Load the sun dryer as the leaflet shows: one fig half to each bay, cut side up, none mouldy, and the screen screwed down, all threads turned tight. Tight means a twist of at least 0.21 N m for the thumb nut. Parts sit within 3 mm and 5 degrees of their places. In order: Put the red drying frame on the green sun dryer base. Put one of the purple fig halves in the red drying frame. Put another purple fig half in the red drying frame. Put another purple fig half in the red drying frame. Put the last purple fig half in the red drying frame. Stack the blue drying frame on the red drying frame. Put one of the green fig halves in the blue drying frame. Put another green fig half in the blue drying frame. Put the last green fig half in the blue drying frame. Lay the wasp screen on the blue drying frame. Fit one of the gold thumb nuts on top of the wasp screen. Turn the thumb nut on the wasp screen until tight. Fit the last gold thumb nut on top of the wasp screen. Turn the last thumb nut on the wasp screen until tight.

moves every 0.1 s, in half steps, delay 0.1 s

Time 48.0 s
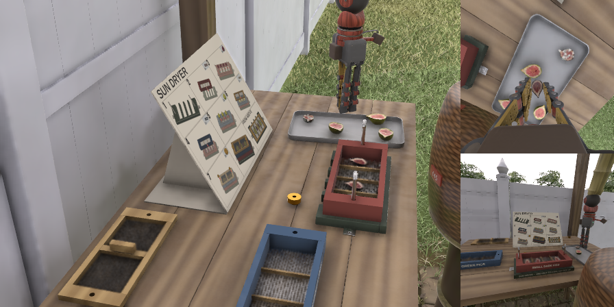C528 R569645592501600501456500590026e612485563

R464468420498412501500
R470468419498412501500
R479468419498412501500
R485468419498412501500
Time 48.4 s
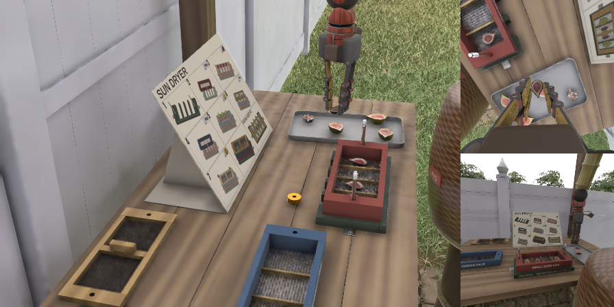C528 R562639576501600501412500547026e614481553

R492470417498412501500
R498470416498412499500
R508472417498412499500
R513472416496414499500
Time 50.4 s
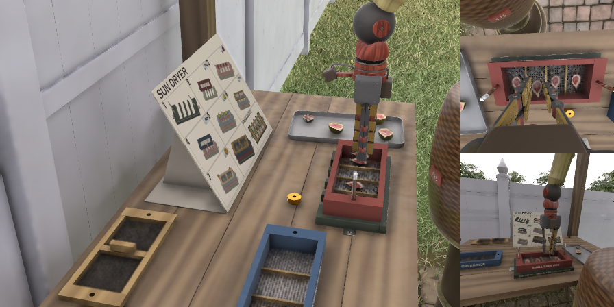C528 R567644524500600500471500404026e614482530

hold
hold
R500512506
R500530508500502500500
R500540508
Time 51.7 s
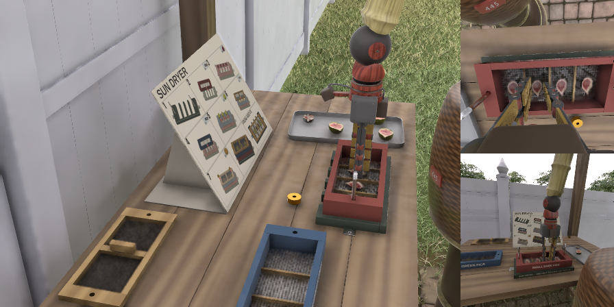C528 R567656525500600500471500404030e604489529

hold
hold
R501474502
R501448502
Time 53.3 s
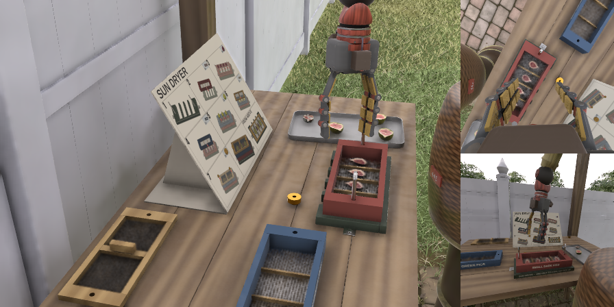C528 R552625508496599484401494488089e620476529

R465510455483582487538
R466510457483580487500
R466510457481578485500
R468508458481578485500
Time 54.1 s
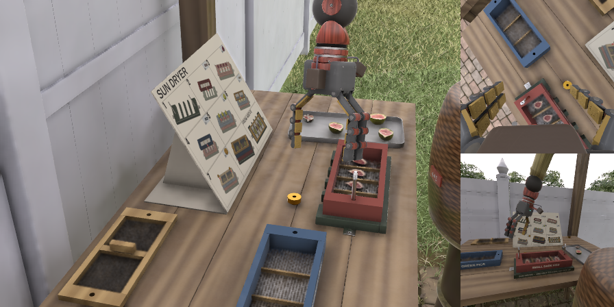C528 R538630489492594468449524583132e606482524

R474510460481572478500
R476512460480570476500
R476510458480568476500
R476512458480566474500
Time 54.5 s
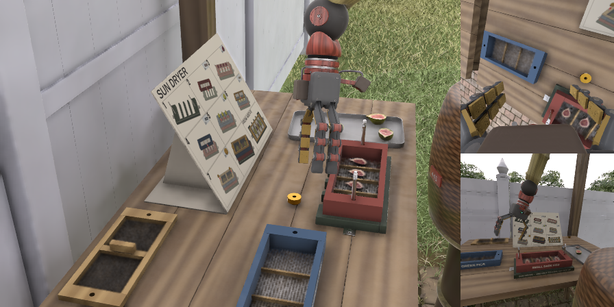C528 R532633480489591461501540592132e600486522

R479512457480566474500
R479512457479564471500
R481512457479564471500
R481512457479562469500
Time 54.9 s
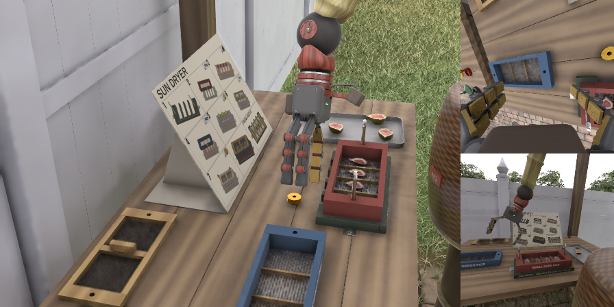C528 R527636471487588454550546574132e594490518

R483514456479560469500
R482514453479558469500
R482514452479556469500
R483514450480556467500
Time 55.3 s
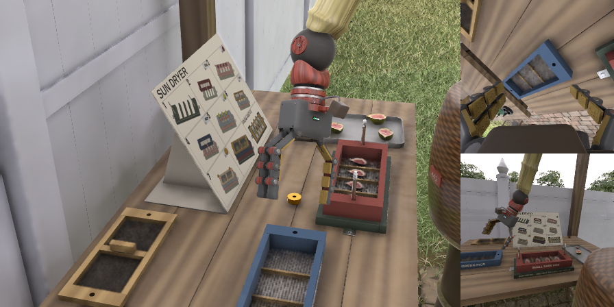C528 R523640461485584448584538538132e589495514

R485516448480556467500
R483516448480554467500
R486518446480550467500
R486518446479546469500
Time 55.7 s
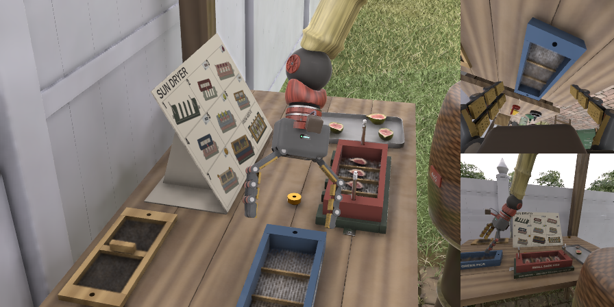C528 R519644450484580442598518496132e584501508

R490514454484536475500
R494510467490524483500
R498500485494512492500
hold
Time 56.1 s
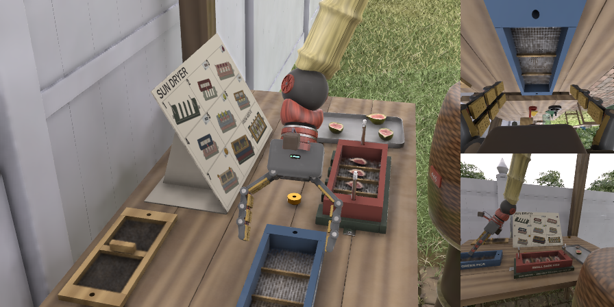C528 R517647441483577439596500472132e581505504

hold
hold
R502498501
hold
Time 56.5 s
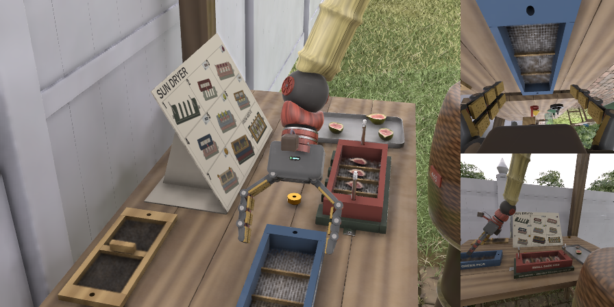C528 R517647441483577438596499472132e581505504

hold
R504496501
hold
R504496501
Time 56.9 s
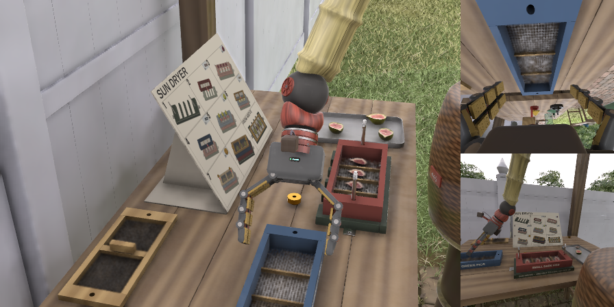C528 R517647441483577438596499472132e581505504

hold
hold
R498516493499500502500
R492536483
R491552481
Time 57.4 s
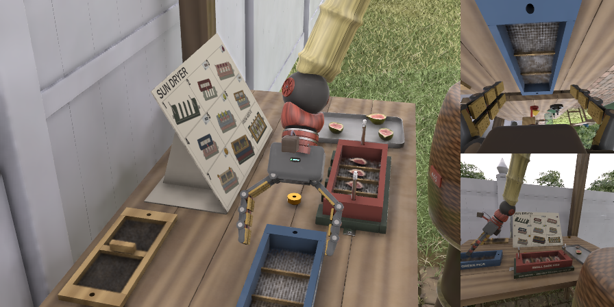C528 R517650439482577438596500472132e579509502

R492550483
R497546489
R500536492
R502520499
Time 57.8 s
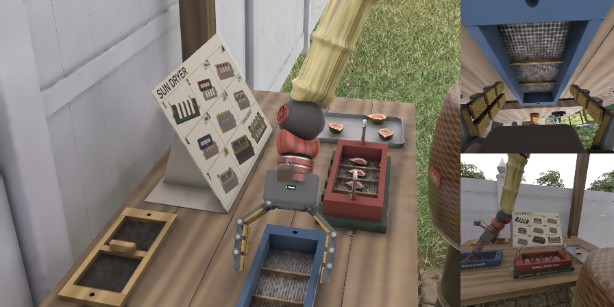C528 R515661436482577438596500472132e575517499

hold
hold
R504496501500500500472
hold
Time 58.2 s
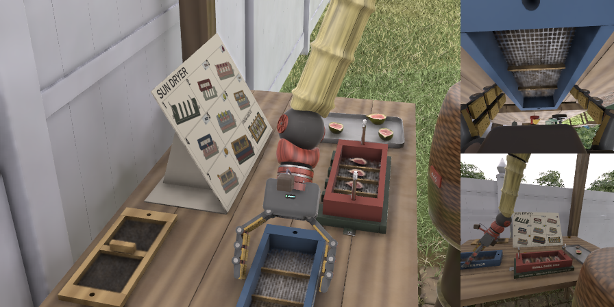C528 R515662435482577438596500472132e575518499

hold
hold
hold
hold
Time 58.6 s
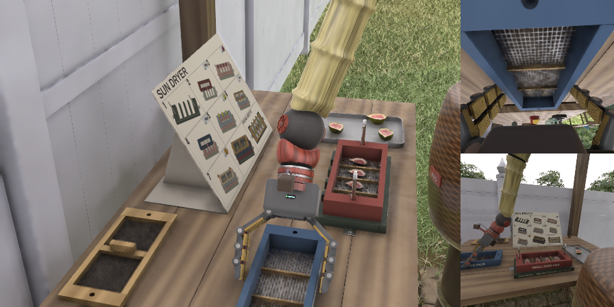C528 R515662435482577438596500472126e575518499

hold
hold
hold
hold
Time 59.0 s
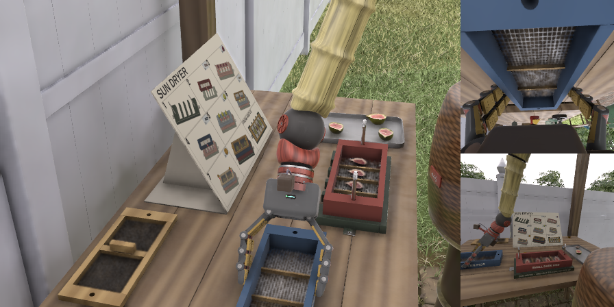C528 R515662435482577438596500472116e575518499

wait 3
R501474502
R501448502
R503420505
R508412515
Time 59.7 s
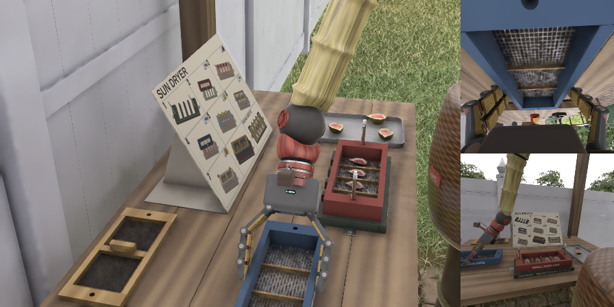C528 R515656435482577438596500472116e578511500

R516422546
R525442582500500500500
R531462606
R535472615
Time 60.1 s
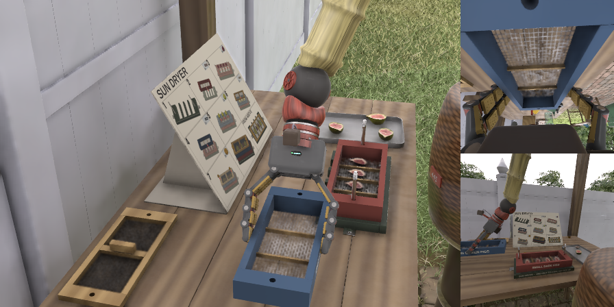C528 R518643446481576438596501472116e585500510

R538480616
R538480616
R538480616
R538478618
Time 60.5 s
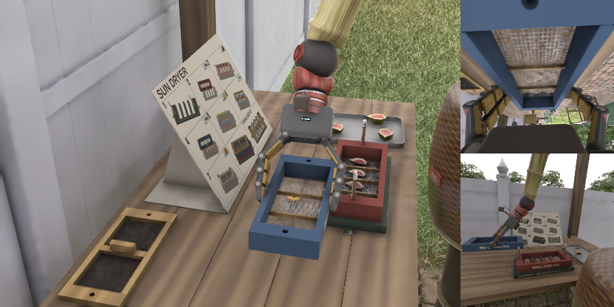C528 R526639470481576438596500472116e590493524

R538478618
R538480618
R538480618
R538480618
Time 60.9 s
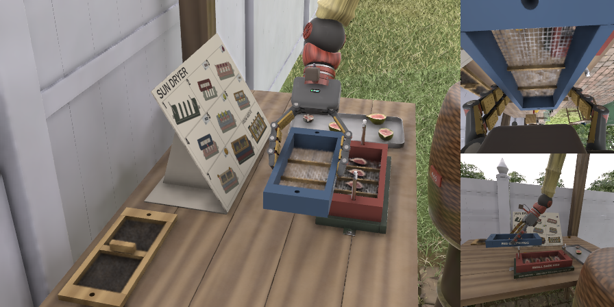C528 R534635494481576438596500472116e595488538

R538478618
R538480618
R537480614
R533482605500500500500
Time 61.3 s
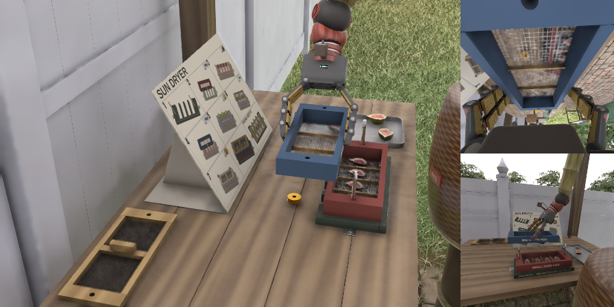C528 R541631518481576438596500472116e602485551

R525486582
R518490557
R509494529
R504496509
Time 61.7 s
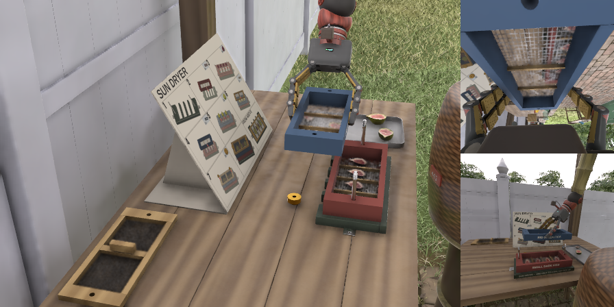C528 R546629533481576438596500472116e605484558

Re484492504
hold
hold
R519496484
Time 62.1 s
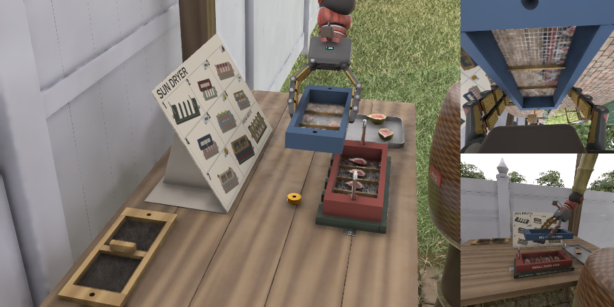C528 R546629534482576438596500472116e605484558

R537496465
R557496443
R567494431502500499500
R566498433
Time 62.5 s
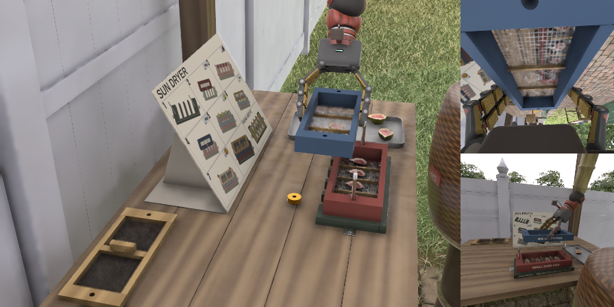C528 R554629526481577438596500471116e610481552

R555500443
R537508465
R517512484
R507510496
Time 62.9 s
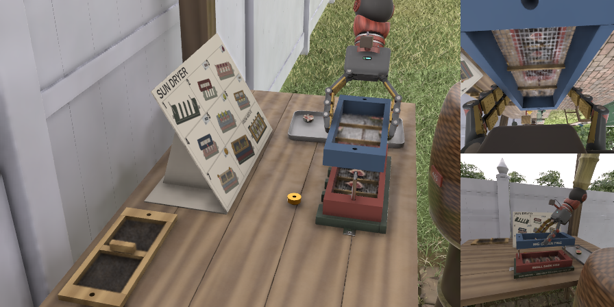C528 R564630515482577439596500471116e612480548

hold
hold
hold
hold
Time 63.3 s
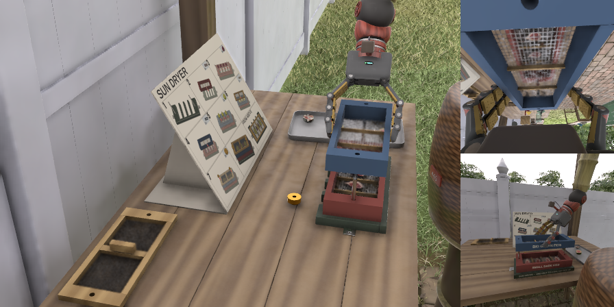C528 R564632515482577439596500472116e612480548

hold
R501500502
R501504502
R502506501
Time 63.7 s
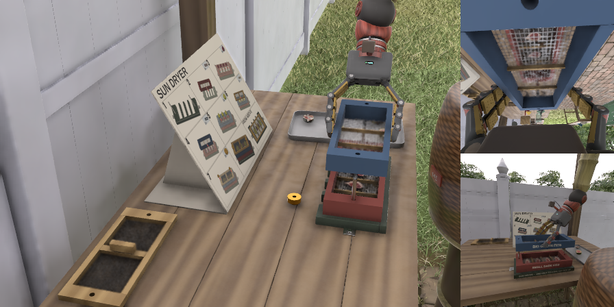C528 R564632515482577439596500472116e611481548

R502508501
R502508501
R501508502
R501508502
